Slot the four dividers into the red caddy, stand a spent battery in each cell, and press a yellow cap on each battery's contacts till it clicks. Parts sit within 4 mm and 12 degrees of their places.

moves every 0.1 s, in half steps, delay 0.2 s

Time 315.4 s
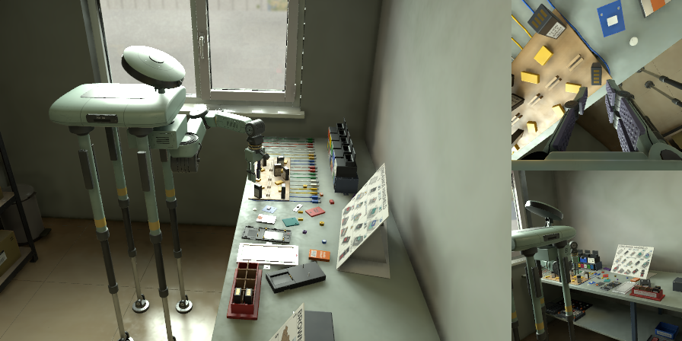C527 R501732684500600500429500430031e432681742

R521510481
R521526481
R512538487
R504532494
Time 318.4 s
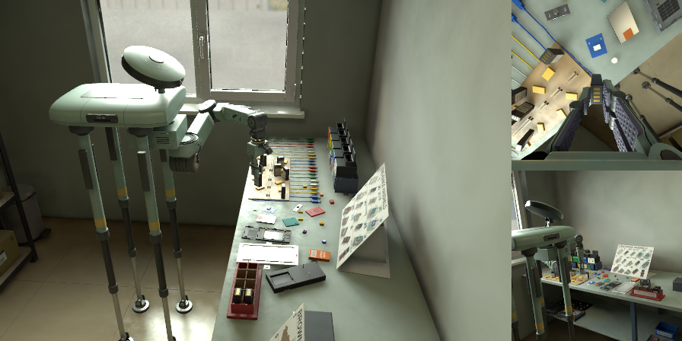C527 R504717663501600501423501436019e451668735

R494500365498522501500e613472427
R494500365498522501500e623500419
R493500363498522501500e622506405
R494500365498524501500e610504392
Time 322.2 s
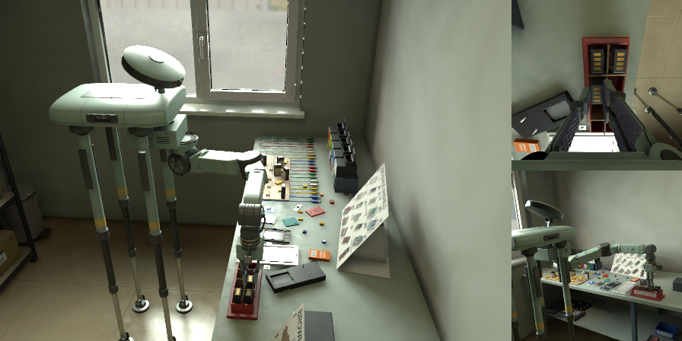C527 R498738513500600500400500509019e498679603

hold
R500500500500500500510
R500500500500500500504
hold
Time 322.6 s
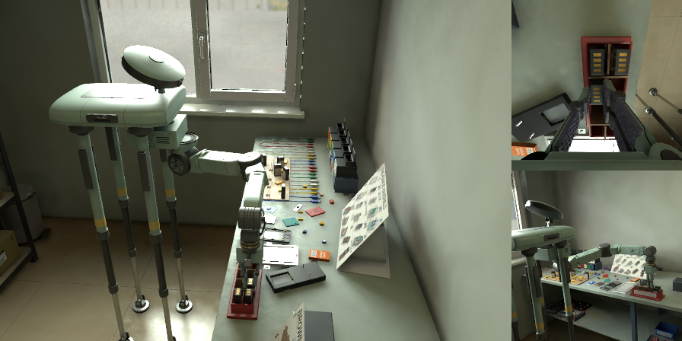C527 R498739513500600500400500509019e498679603

hold
hold
hold
R500480500
R502458506
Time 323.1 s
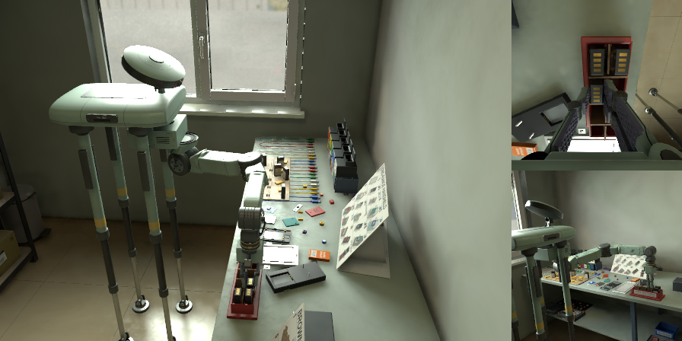C527 R498739513500600500400500509024e498679603

R508444538
R516448573500500500507
R524466604
R527486623
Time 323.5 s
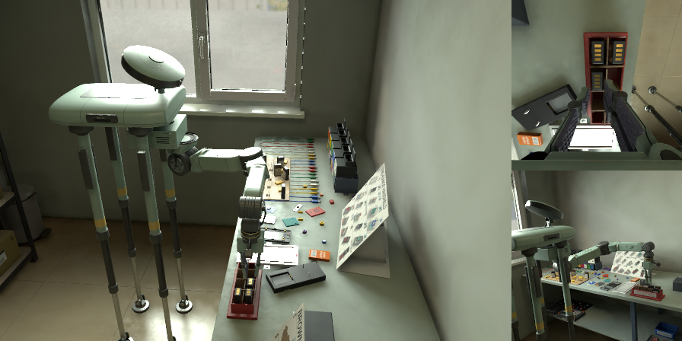C527 R499729520500600500400500509024e501673611

R531498634
R532500636
R529500635
R528500631
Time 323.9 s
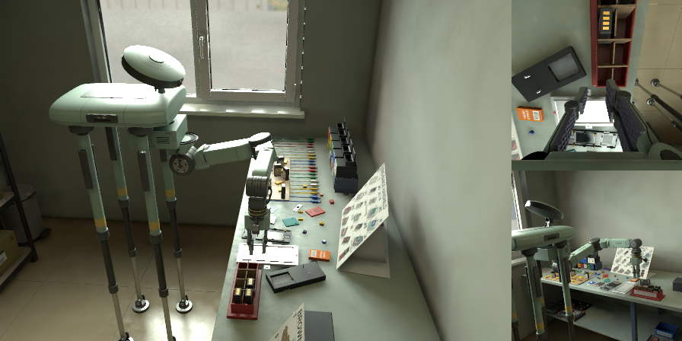C527 R506727551501600499400501509031e510670638

R529500633e502506630
R531500632
R531500634
R529500635
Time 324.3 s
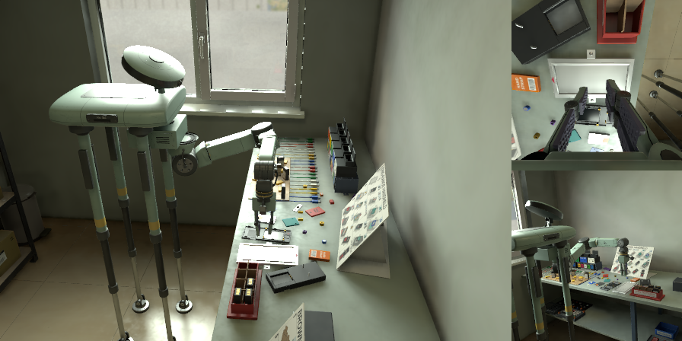C527 R512727575501600499400501509031e510670666

R529500633
R529500635
R529500635
R531500634
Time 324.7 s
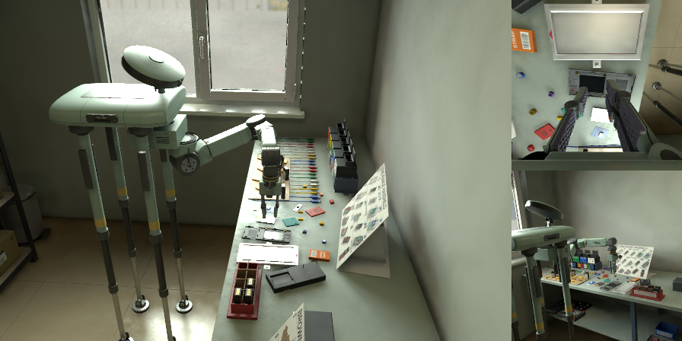C527 R518727604500600499400500509031e502672693

R531500632
R529500635
R528500631
R531498632
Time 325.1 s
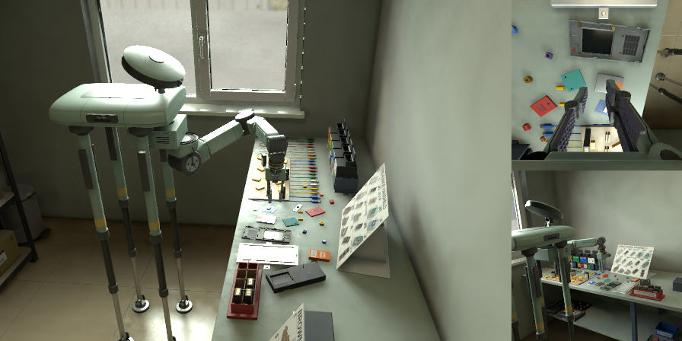C527 R524727632500600499400500509031e487676715

R530498630
R531500632
R528502626
R528504620e441486530
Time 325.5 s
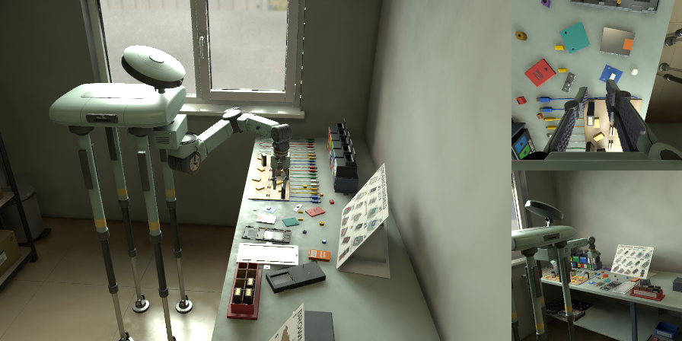C527 R530726661500600499400500509031e472680728

R523514603e452484521
R517522575
R510528541
R505526517
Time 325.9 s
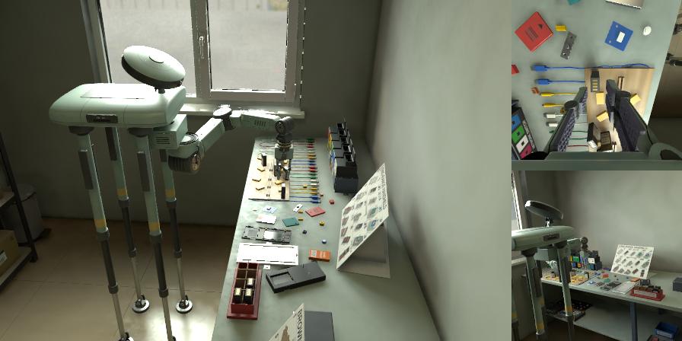C527 R535729682500600500400500509031e461680734

R501514504
hold
hold
hold
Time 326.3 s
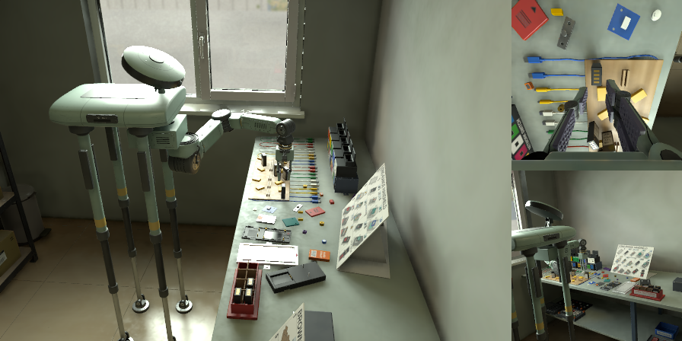C527 R535732685500600500400500509031e461681735

hold
R499504486
R498510473
R498526473
R499538481
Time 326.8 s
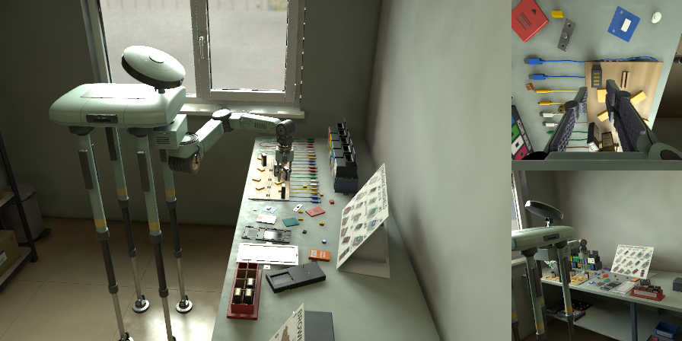C527 R535733682500600500400500509031e462682734

R501534491
R501520497
R500510500
hold
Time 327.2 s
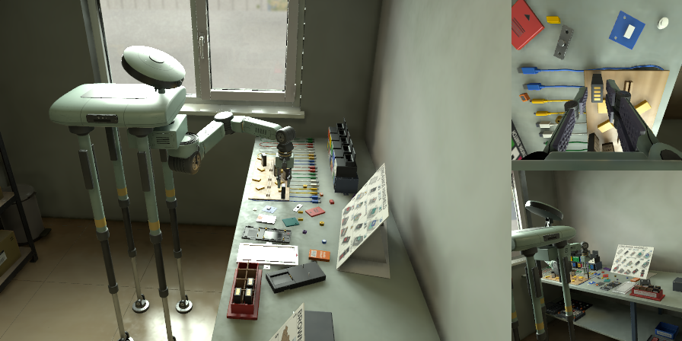C527 R535740679500600500400500509031e463684734

hold
R500500500500500500485
hold
hold
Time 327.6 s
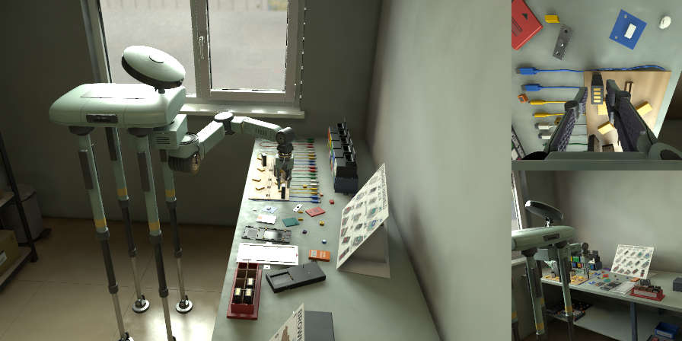C527 R535740679500600500400500509030e463685734

hold
hold
hold
R500480500500500500495
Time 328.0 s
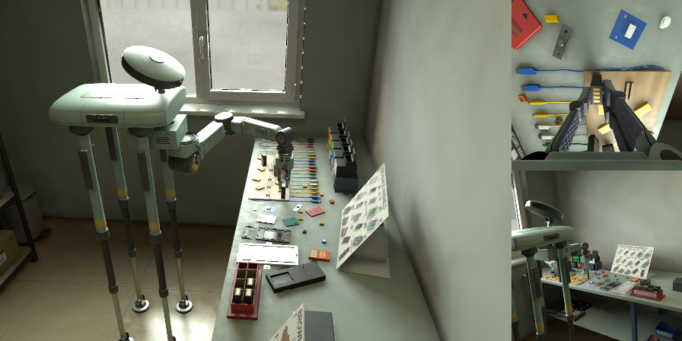C527 R535740679500600500400500509020e463685734

R500458500
R498428501
R497406493
R488412458
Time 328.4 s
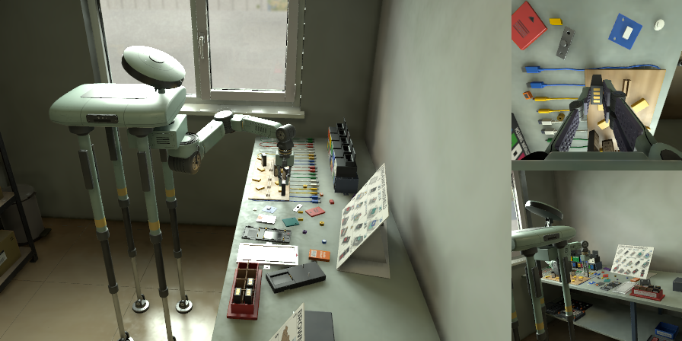C527 R535729679500600500400500509019e463681733

R478436416
R469466388500500500500
R466488380
R467498378
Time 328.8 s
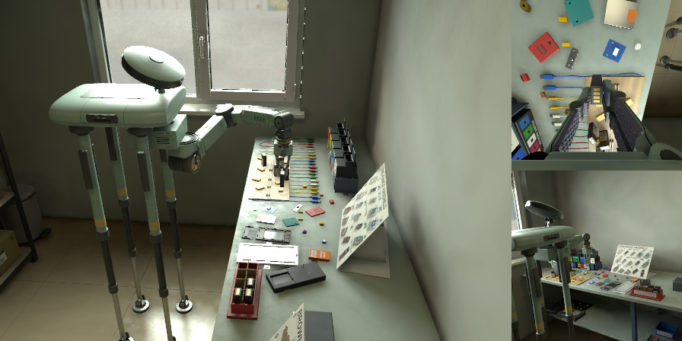C527 R531718664500600500400500509019e469671728

R465498374
R465498374
R464500377
R465500378
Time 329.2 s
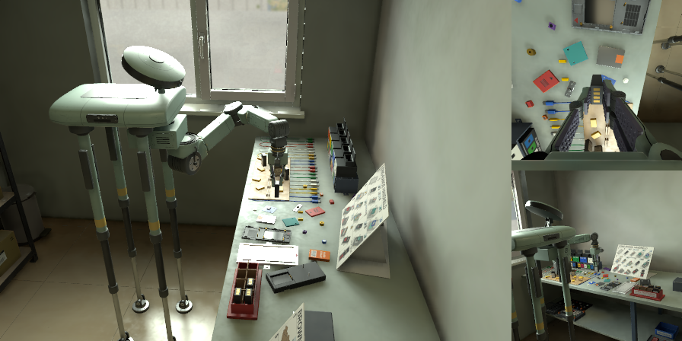C527 R523717637500600501400500508019e481666716

R467498378e568498417
R465498374e575514406
R465500374e565504397
R464500377
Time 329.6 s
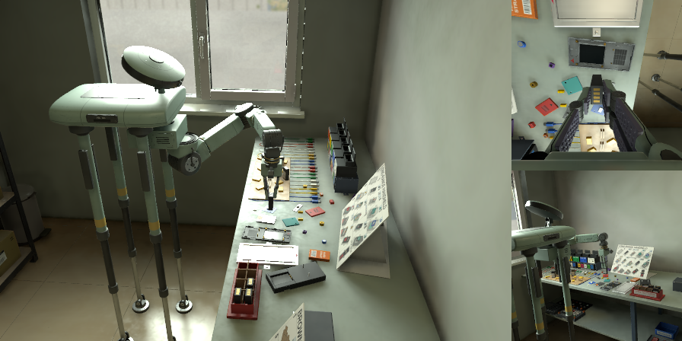C527 R516717610500600500400500508019e496664698

R464498377e547502389
R466496376e546520381
R467498378
R466500376
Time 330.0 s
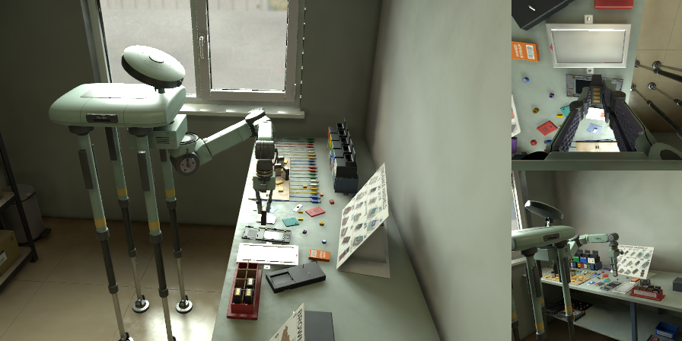C527 R509717584500600500400500508019e507665673

R467498378
R466498376
R465498374
R466498376
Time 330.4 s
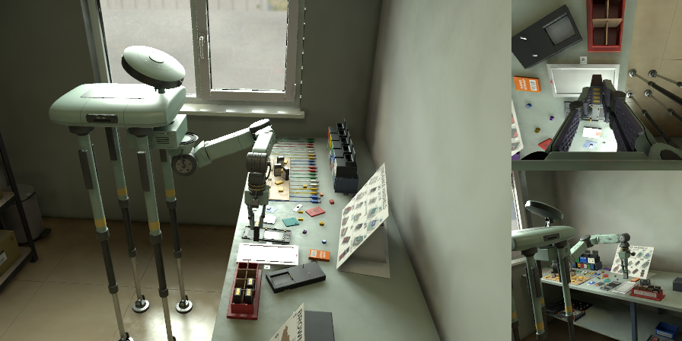C527 R501717557500600501400500508019e509664646

R467498378
R467498378
R470498385
R475502404
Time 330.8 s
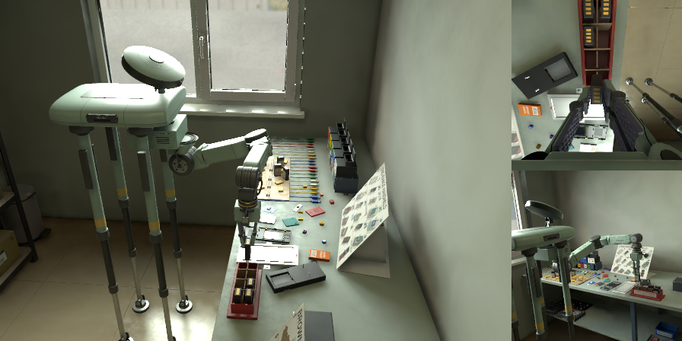C527 R493717530500600501400499508019e502665619

R483508429
R491514456
R499516481
R504508494
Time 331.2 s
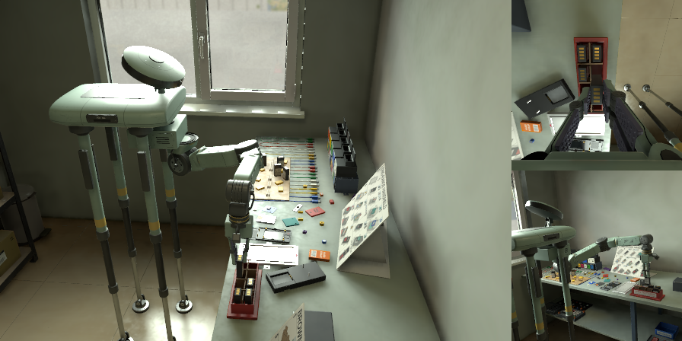C527 R489718514500600500400500508019e495668603

hold
R500500500
R500500500
hold
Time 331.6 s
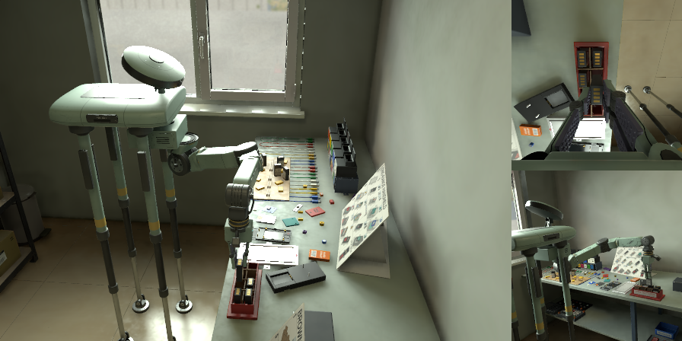C527 R489720513500600500400500508019e495669603

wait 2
R500506500
R498514501502498499500
R498526501
R500536500500500500500
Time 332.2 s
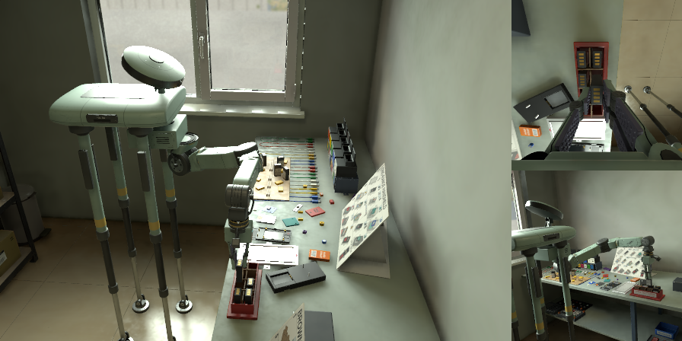C527 R489722513500600501400500508019e495669603

R500546500
R500552500
R500548500
R501542502
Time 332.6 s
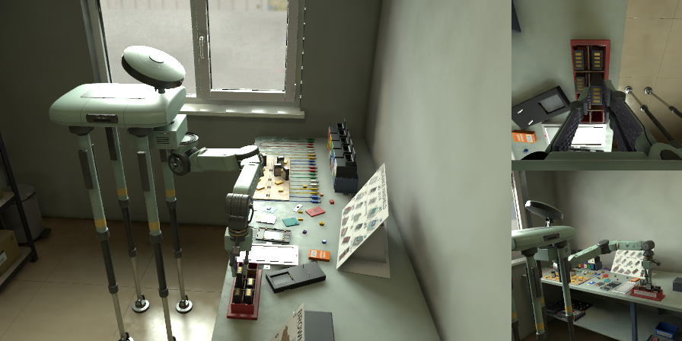C527 R489731513500600500400500508019e496673603

R500532500
R500522500
R500512500
R500508500
